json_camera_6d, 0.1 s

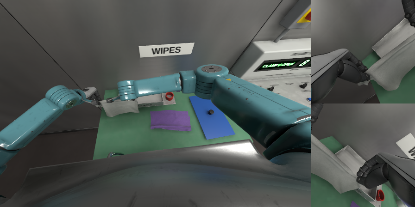R -127 -33 600, 0 52 85, -11 -85 52, 0, tips 16 39 123, 24 53 125, 6 52 125. L -322 -11 592, 2 51 86, 13 85 -51, 0, tips 14 -37 126, 24 -48 125, 7 -49 126. Base. Head -7 58. Camera 666, 0 -52 -85
{"right": {"position": [-0.127, -0.033, 0.600], "rotation": [-0.994, 0.095, -0.058, -0.111, -0.849, 0.517], "gripper": 0.000, "thumb": [0.016, 0.039, 0.123], "index": [0.024, 0.053, 0.125], "middle": [0.006, 0.052, 0.125]}, "left": {"position": [-0.322, -0.011, 0.592], "rotation": [0.992, -0.118, 0.046, 0.125, 0.851, -0.511], "gripper": 0.000, "thumb": [0.014, -0.037, 0.126], "index": [0.024, -0.048, 0.125], "middle": [0.007, -0.049, 0.126]}, "base": [0.000, 0.000, 0.000], "head": [-0.122, 1.018]}

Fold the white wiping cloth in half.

{"right": {"position": [-0.126, -0.033, 0.604], "rotation": [-0.994, 0.095, -0.059, -0.111, -0.850, 0.516], "gripper": 0.000, "thumb": [0.016, 0.047, 0.121], "index": [0.023, 0.049, 0.123], "middle": [0.006, 0.049, 0.123]}, "left": {"position": [-0.324, -0.013, 0.592], "rotation": [0.994, -0.094, 0.062, 0.112, 0.850, -0.515], "gripper": 0.000, "thumb": [0.016, -0.054, 0.120], "index": [0.022, -0.043, 0.123], "middle": [0.006, -0.043, 0.123]}, "base": [0.000, 0.000, 0.000], "head": [-0.119, 1.018]}
